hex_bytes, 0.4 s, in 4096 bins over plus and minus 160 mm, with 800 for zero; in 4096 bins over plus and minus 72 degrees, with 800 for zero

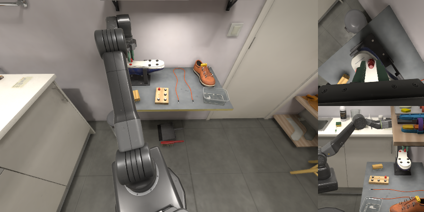R -201 436 829, 0 100 0, 54 0 84, 25. Camera 608, 0 75 66, 100 0 0

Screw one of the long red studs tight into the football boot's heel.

8038058017F98012E4C66
